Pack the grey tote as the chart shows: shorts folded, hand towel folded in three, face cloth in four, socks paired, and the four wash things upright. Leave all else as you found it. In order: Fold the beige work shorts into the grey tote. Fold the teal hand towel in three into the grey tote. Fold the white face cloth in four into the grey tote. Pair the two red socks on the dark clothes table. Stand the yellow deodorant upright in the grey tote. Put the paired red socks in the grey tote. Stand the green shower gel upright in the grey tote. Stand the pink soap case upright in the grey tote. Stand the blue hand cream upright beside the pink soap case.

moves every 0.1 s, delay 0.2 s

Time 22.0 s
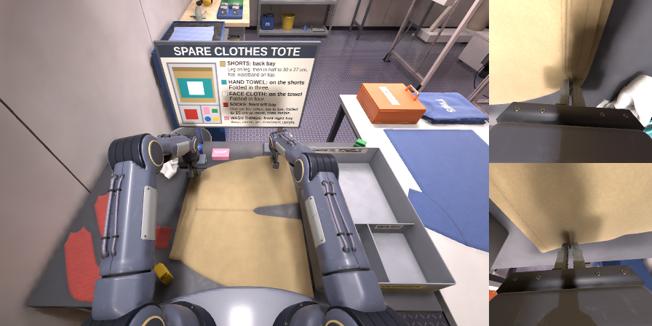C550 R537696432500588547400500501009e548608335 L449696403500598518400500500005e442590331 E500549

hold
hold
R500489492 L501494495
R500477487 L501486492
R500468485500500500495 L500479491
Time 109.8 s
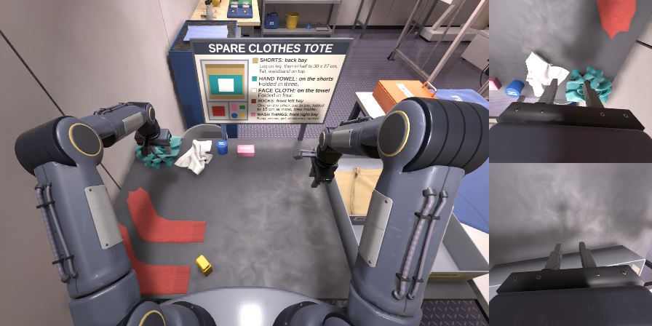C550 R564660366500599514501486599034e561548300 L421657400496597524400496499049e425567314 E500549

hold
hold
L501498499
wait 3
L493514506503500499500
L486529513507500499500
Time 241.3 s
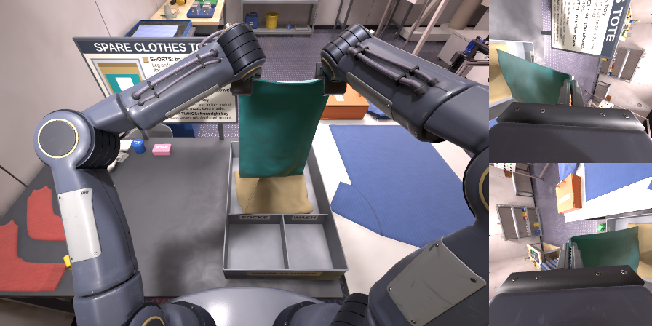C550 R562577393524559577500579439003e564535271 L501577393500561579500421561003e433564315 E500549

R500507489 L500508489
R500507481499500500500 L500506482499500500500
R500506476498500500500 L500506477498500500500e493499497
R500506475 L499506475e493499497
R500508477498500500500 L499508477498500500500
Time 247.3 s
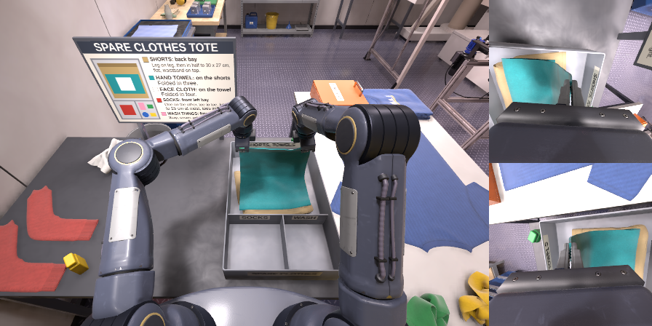C550 R562652396524593529500530405003e552557311 L501652396500595530500470595003e438597332 E500549

hold
hold
hold
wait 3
R500501494505500500500 L500502494505500500500
R500504490509500500500 L500504490509500500500
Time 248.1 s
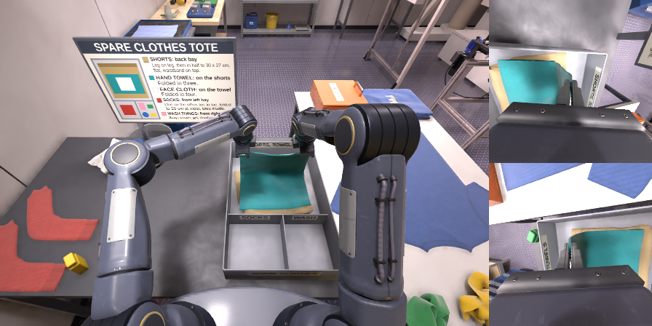C550 R562654395524591533500534406003e551556311 L501654395500594534500466594003e436597332 E500549

R500505487511500500500 L499505487511500500500
R500506488511500500500 L499506487510500500500e488501497
R499507488511500500500 L499507488510500500500
R499508487510500500500 L500508488510500500500
R500508487510500499500 L500508487511500500500
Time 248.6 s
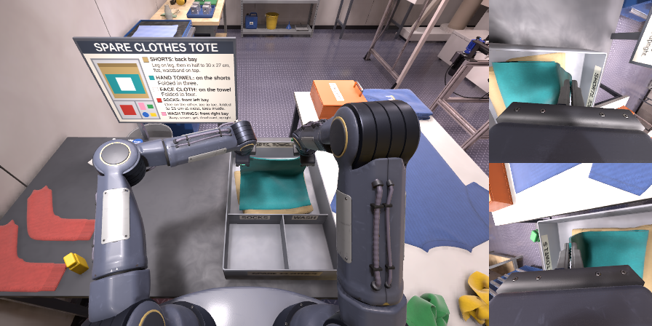C550 R562656391524585546500547412003e546553307 L501657391500588547500453588003e430596330 E500549

R500508487510500499500 L500508487511500500500
R500507487507500500500 L500508487507500500500
R500508486504500500500 L500509486504500500500
R501511486503500500500 L501510486e499509502
R500511486503500500500 L500511486502500500500e499509502
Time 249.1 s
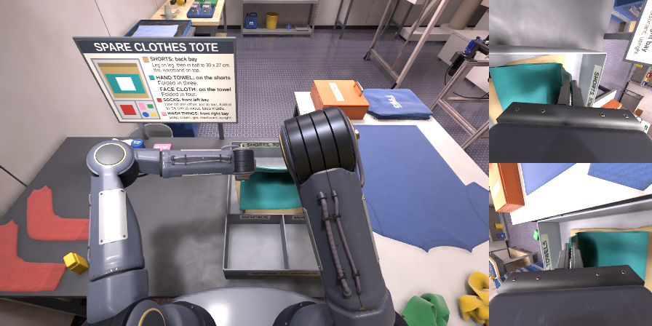C550 R562661385524576560500562421003e527555304 L501661385500579562500438579003e428595330 E500549

R500511486503500500500 L500512486503500500500
R500512485 L500512486503500500500
R501511486502500500500 L500511486502500500500
R501511487502500500500e487514503 L500511487502500500500
R500510488500500500500e494509503 L500510487500500500500
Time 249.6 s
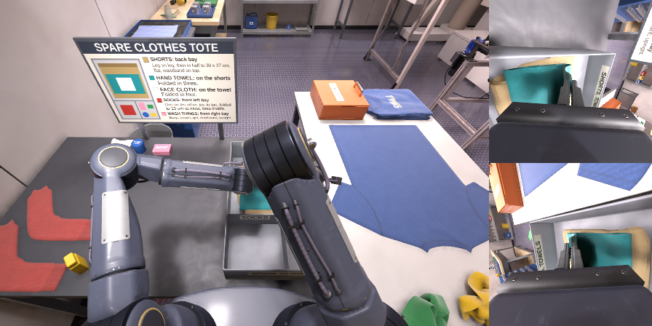C550 R562667377524574563500565424003e515563305 L501668378500576566500434576003e427599330 E500549

R500510488497500500500 L500510488497500500500
R500510488496500500500 L500509488495500501500
R501510488495500500500 L501509488495500501500
R501509488495500500500 L501509489496500500500
R500509489495500500500 L500509489496500500500
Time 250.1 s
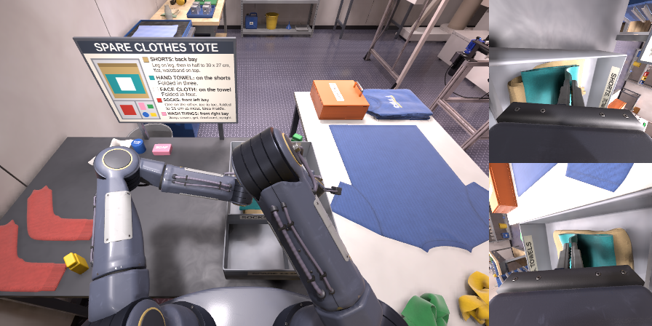C550 R562673371524575562500564423003e511566306 L501674371500577563500437577003e428601331 E500549

R499508490495500500500 L499509489495500500500e499509501
R500508491495500500500 L500508490495500500500e499509501
R500508491495500500500 L500507491494500500500
R501508491494500500500 L501507491493500500500
R500506491493500500500 L501506492493500500500
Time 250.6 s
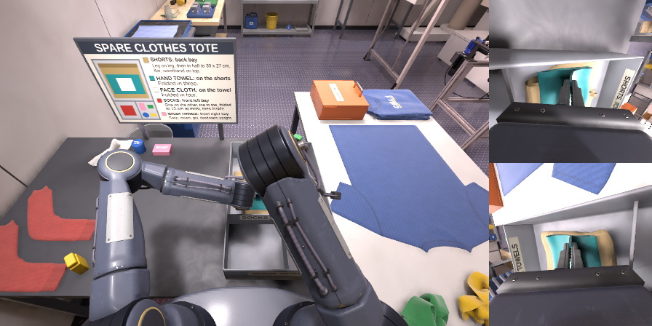C550 R562679366524580555500556417003e514566307 L501679366500582557500443582003e427605331 E500549

R500506492493500500500 L500506492493500500500
R501504495495500500500 L500504495
hold
R500499499
hold
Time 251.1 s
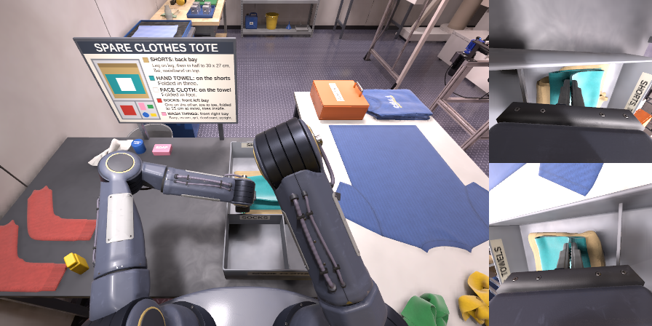C550 R562682363524586546500547412003e520564309 L501682362500588547500453588003e427606331 E500549

hold
L500499499
R500500499500500500515 L500499499500500500514
R500500498500500500506 L500499499500500500506
hold
R500499499
hold
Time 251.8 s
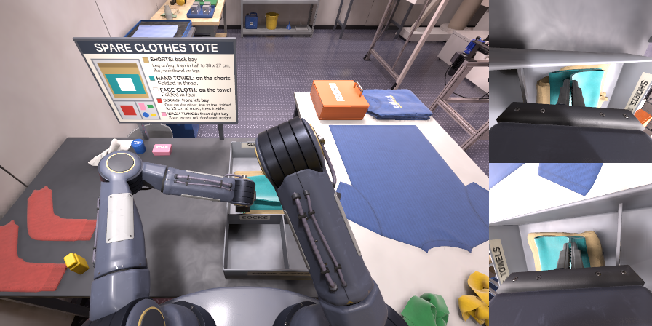C550 R562682362524586545500547412003e520564309 L501682362500588547500453588010e427606331 E500549

hold
hold
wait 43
R500499499501500500508 L500499499500500500508
hold
R500500498 L500500498
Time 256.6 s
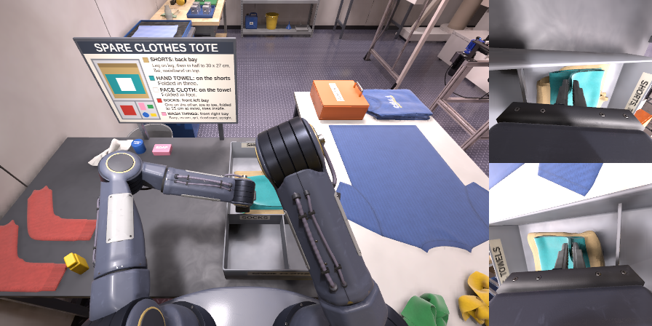C550 R562682362524586545500547412008e520563309 L501682362500588547500453588008e427606331 E500549

hold
L500499499
hold
R500499499500500500508 L500499499500500500508
hold
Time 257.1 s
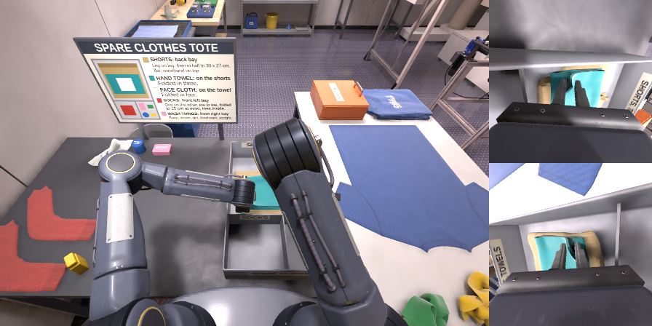C550 R562682362524585546500547412016e519564309 L501683362500588547500453588016e427606331 E500549

R500498496499500500500 L500498496
R500496492498500500500 L500496492499500500500
R500493488498500500503 L500493488498500500504
R500491485498500500500 L500491485498500500500
R500486484496500500503 L500486484496500500500
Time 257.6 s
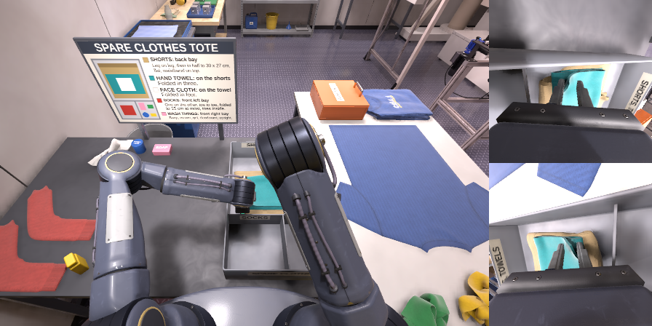C550 R562682361524586545500546411024e520562308 L501682361500589546500454589024e427605331 E500549

R500481485493500500500 L501481485493500500500e496491497
R501477488492500500503 L501476487491500500505e494489496
R502472490491501500500 L500472490491500500500e495486495
R500470494491501500500 L500471494491500500503e497487496
R500470498490500500500 L500471498490500500500e499490497
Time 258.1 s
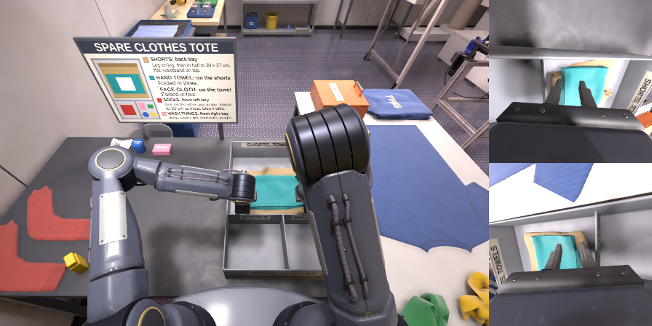C550 R562673353524590536500537407033e532550300 L501673353500593537500463593033e425599330 E500549

R500471502490500500505 L500471502490500500500e499490497
R500470506491500500500 L500470506491500500500e502491498
R500476505493500500500 L500476506493500500500
R500489502 L500488503
R500498500 L500497500499500500503
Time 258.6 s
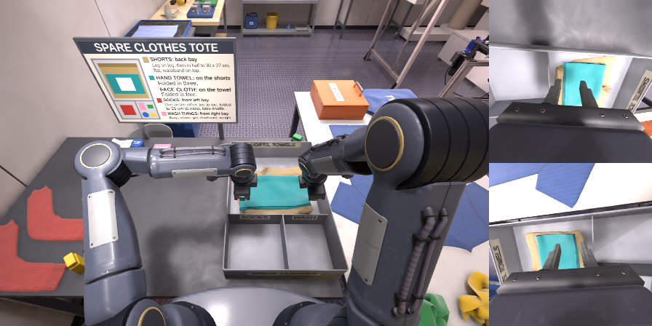C550 R562657354524595520500521402038e552542291 L501658353500598520500480598036e424593328 E500549

R500500499500500500500
R500499499
hold
L500500499
hold
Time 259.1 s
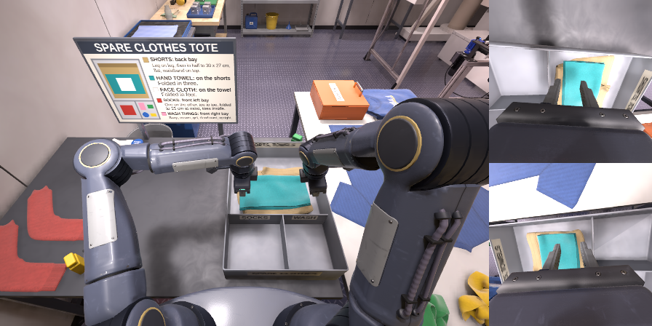C550 R562655354524596517500518402038e554541291 L501655354500599517500483599039e424593328 E500549

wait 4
R500500500
hold
hold
hold
R499500505501505504500 L499500505501492498500
R497500512503510507500 L499500511502485495500
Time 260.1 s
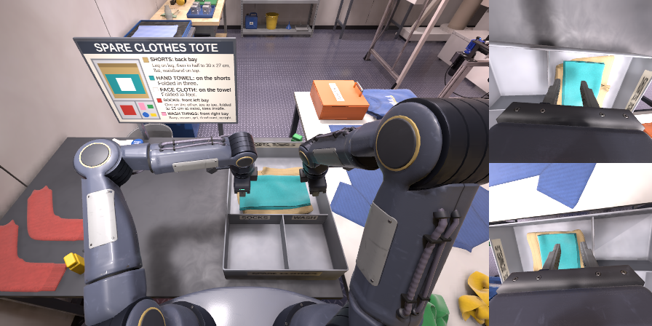C550 R562655355524596517500518402038e554541291 L501655354500599517500483599039e424593328 E500549

R496500515503512509500 L498500513503482494500
R496500515504512509500 L498501512503482494500e496505500
R496500514504512509500 L498501512502483495500
R496500514504512509500 L499500512502483495500
R496500515504513509500 L499500513503483494500
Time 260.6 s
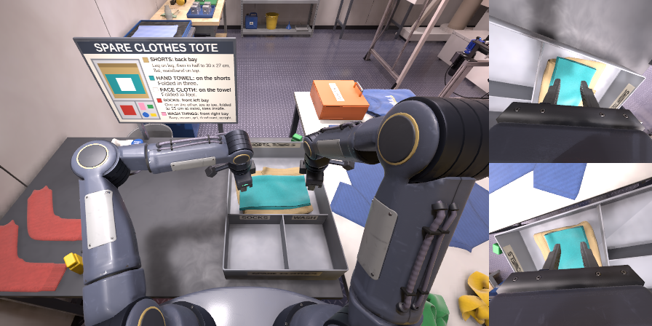C550 R560655362515597518479521404038e556543294 L500656360503598521472480594039e423593327 E500549

R496501515503512509500 L499500513503483494500
R496501514503512509500 L498500513503482494500e497505500
R496500514504512509503 L498500512503482494500
R496500514504512509500 L498500512502483494500
R496500515504512509500 L499500512502483494500
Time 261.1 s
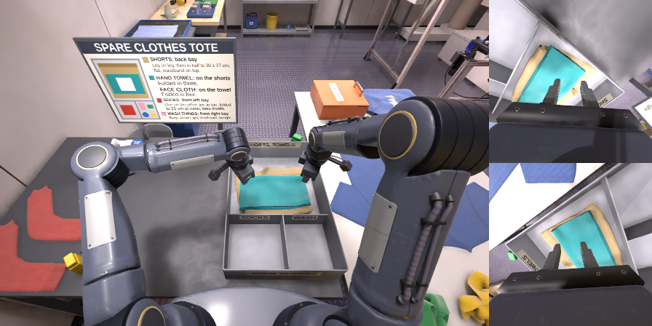C550 R558656370503597522454521414038e560546298 L499656368506596527441481578039e422594327 E500549

R496500514504512508500 L499501512503483495500
R496500514504512508500 L498500513503482495503e502504502
R496500514503513509500 L498500513503482494500
R496500515503513509500 L499501512503483494500
R496500515504512509500 L499501512502483494500
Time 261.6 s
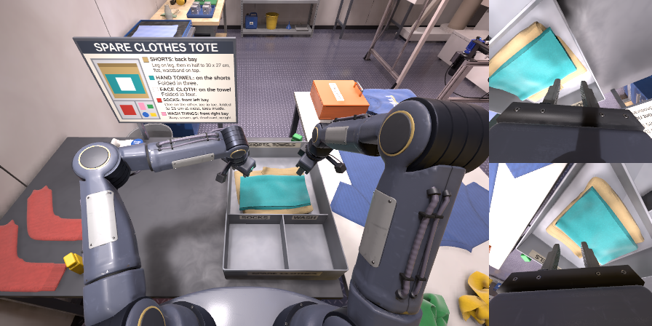C550 R556656378493595529433518428041e562548301 L499656375506594534417486554039e422595328 E500549

R496500515504512509500 L499500512502482494500
R496500514504512509500 L499500512503483494500e504505503
R496500514504512509500 L498500512503483495500e504506503
R496500514504512509500 L497500513503482494500e505505503
R496500513504511508500 L499500512502484494500
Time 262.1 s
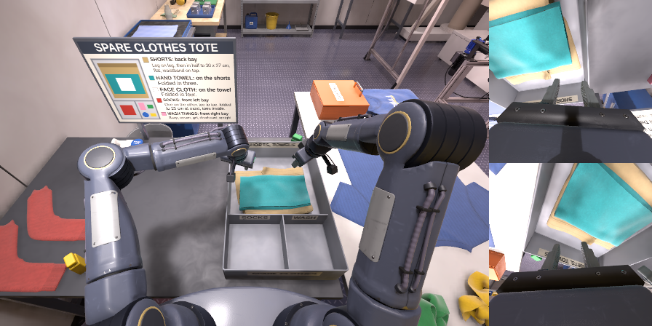C550 R554657387485591538416509446041e565552304 L498657382504592539403494524042e424596328 E500549

R498500508502507505500 L499500507501490497500
hold
L500499499501500500500
hold
hold
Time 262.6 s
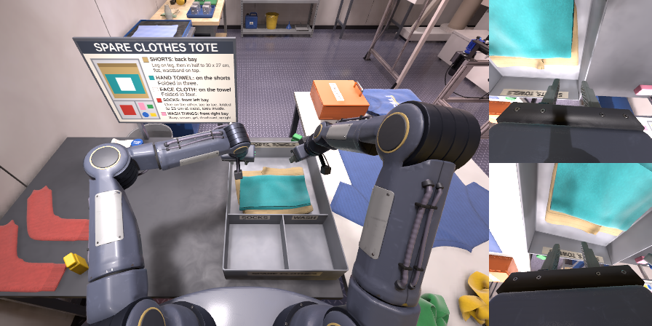C550 R553657391482588543409502458041e566554306 L498657386502591542400500505042e425597329 E500549

R499499499
hold
R499499499
R499499499
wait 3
Le503485497
Le508470494
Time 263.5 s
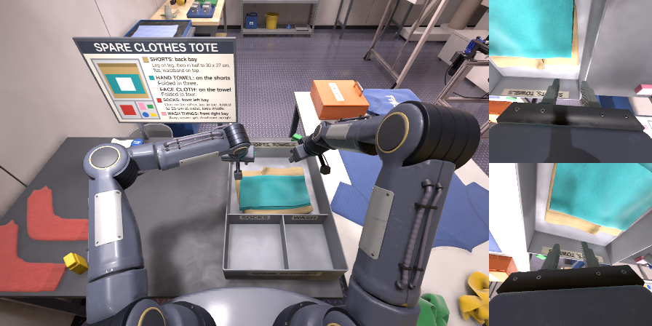C550 R553657391482588543409502458041e566554306 L498657386502591542400500505042e425597329 E500549

Le511465492
Le514466491
R499499499 Le516468490
Le517471490
Le519473490
